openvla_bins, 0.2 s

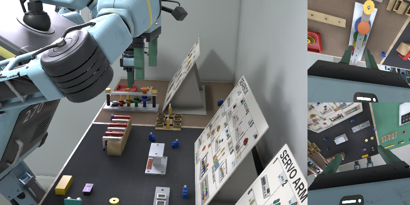R -17 -85 882, 0 94 35, -24 34 -91, 110. L -100 -85 1604, -1 94 35, -10 35 -93, 38. Base. Camera 600, 0 -94 -35

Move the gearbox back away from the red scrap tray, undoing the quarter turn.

128 128 128 128 128 128 255 128 146 136 128 128 128 87 128 128 128
